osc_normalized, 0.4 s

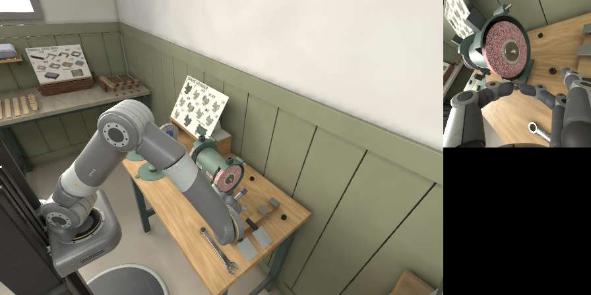R 555 -170 171, 53 69 -49, 34 -71 -62, 11, tips 0 -19 158, 30 95 176, 0 15 160, -30 100 175. Base. Camera 125 -645 882, 52 62 -58, 79 -61 5

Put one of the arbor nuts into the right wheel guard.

[0.116, 0.037, 0.020, -0.052, -0.309, 0.326, 1.00, 0.000, 0.000, 0.000, 0.000, 0.000, 0.000, 0.000, 0.000, 0.000, 0.000, 0.000, 0.000, 0.000, 0.000, 0.000]
